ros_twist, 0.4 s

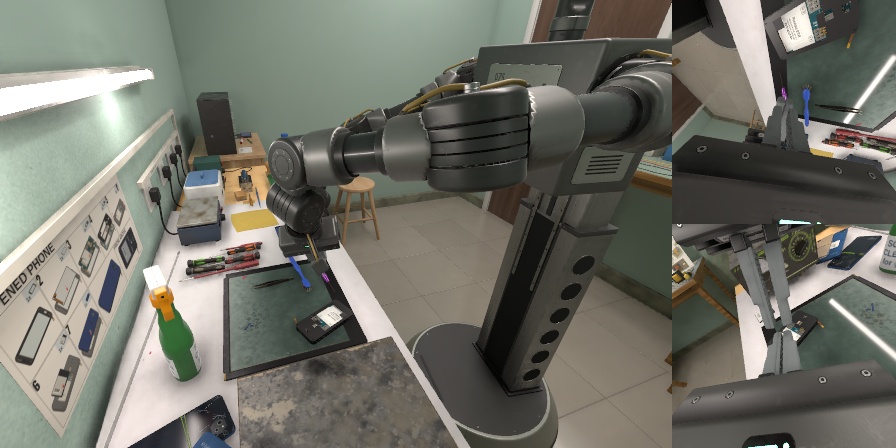R 580 79 102, 2 90 -44, 98 -10 -17, 1. L 587 97 133, -20 -46 -87, 98 -11 -17, 9. Camera 636 651 521, -14 -87 -48, -99 16 0

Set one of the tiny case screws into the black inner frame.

right_twist: {linear: {x: 0.000, y: 0.000, z: 0.000}, angular: {x: 0.00, y: 0.00, z: 0.00}}
right_gripper: {position: 0.005}
left_twist: {linear: {x: -0.004, y: -0.011, z: -0.016}, angular: {x: -0.02, y: -0.01, z: 0.02}}
left_gripper: {position: 0.009}
